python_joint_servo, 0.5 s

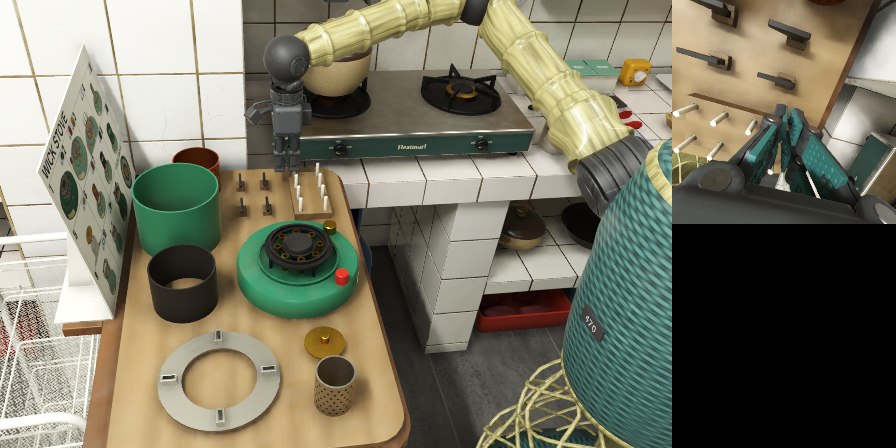R joints 148 70 32 108 -74 -84 28, 636 -509 66, -1 0 -100, 0 -100 0, 6. Torso joints 500. Camera 756 587 800, -16 -76 -63, -98 16 6
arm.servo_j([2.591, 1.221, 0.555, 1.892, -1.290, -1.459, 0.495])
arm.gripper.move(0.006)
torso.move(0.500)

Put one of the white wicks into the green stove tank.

arm.servo_j([2.614, 1.210, 0.594, 1.881, -1.258, -1.514, 0.499])
arm.gripper.move(0.000)
